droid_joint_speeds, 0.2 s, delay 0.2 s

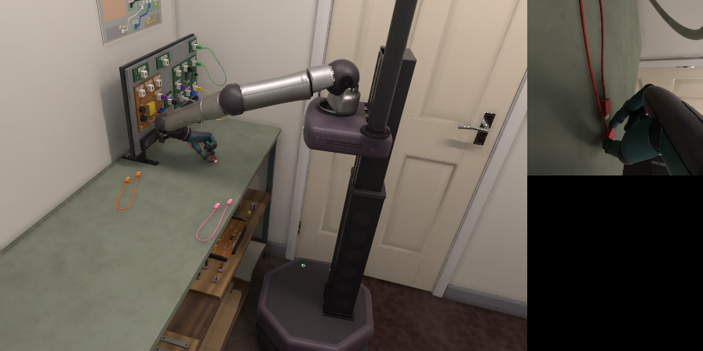R joints -16 104 -59 37 -147 -100 -98, 519 -79 868, -64 20 -74, -33 -94 3, 7, tips 14 30 125, 15 61 126, 6 43 74, -10 40 66, -22 40 60. Torso joints 866. Base. Camera 120 1258 1667, 11 -84 -53, -98 -17 7

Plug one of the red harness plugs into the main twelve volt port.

[0.00, -0.01, 0.00, 0.00, 0.00, -0.01, 0.00, 1.00, 0.001, 0.005, 0.004, 0.002, 0.000, 0.003, 0.000, 0.000, 0.000, 0.000, 0.000, 0.000, 0.005, 0.000, -0.001, 0.000, 0.000, 0.000, 0.00]
